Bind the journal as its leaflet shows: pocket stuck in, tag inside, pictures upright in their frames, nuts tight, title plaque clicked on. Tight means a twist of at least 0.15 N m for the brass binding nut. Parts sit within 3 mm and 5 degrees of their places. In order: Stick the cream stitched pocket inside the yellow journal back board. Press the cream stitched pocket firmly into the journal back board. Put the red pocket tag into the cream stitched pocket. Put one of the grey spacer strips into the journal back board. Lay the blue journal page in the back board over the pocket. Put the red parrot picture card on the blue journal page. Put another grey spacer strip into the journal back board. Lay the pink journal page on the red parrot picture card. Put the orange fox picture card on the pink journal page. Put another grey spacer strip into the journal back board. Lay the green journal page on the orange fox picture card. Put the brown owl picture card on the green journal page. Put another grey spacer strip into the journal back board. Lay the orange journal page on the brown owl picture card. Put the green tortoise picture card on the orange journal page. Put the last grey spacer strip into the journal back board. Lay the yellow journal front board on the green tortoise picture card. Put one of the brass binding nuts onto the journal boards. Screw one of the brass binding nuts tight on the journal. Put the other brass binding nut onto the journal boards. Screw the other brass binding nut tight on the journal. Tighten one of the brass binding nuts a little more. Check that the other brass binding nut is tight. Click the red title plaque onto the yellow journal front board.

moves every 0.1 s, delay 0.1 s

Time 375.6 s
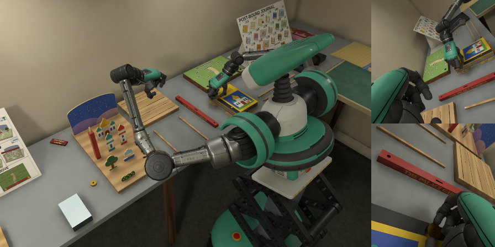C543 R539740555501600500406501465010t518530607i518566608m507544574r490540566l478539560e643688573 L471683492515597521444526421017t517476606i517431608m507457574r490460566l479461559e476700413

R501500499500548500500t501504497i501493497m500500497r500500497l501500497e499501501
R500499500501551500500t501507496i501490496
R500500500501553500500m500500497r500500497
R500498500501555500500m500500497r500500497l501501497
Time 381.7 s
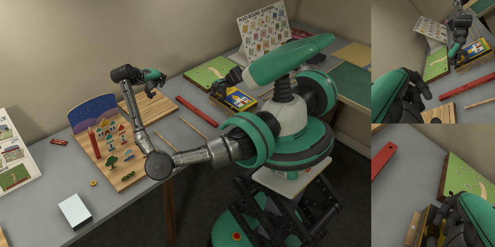C543 R539739554499600499453500588008t516530606i518564608m507544567r490540560l479540554e628685574 L471682492515597521444525421017t517476606i517431608m507457574r490460566l479461559e476700413

R500500500t502509496m500500497r500501497l500501498
hold
hold
Rt502508497i501493497m500501499r500501499l500501499
R500499500t501504499i500497499
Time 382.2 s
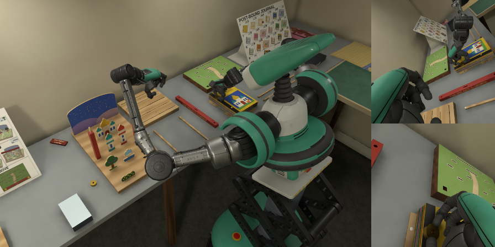C543 R539739554500600500462500592008t517530606i518564608m507544564r490541557l478541552e623684574 L471682492515597521444526421017t517476606i517431608m507457574r490460566l479461559e476700413

R500498500t500499500i500501500m500500501r500500501l500500501e500496500
R500497500m500499501r500499501l500499501e500495500
R500493500t500498500i500502500
R500490500t500497500i500503500
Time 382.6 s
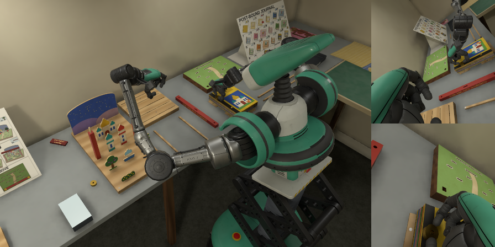C543 R539739554500600500462500592010t517529606i518565608m507544564r490541558l478541552e623683574 L471683492515597521444525421017t517476606i517431608m507457574r490460566l479461559e476700413

R500488500t500493501i499507500m500500505r500500502l501499502
R501489500m500500506r500501504l501498503
R501493500t500496500m500500506r500500504l501499505
Rt500499499m499500505r500500504
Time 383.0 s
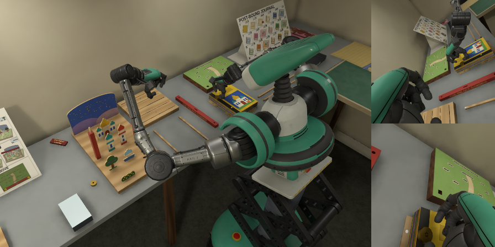C543 R539734554500600500462500592019t517523607i517571608m507543569r490541561l479539555e623682574 L471682492515597521444526421017t517476606i517431608m507457574r490460566l479461559e476700413

Rr500500503l500500503
Rr500500502
Rm500500501r500500502l500500502
R500505499500496500500i500499500
R500515499500490500500r500499501
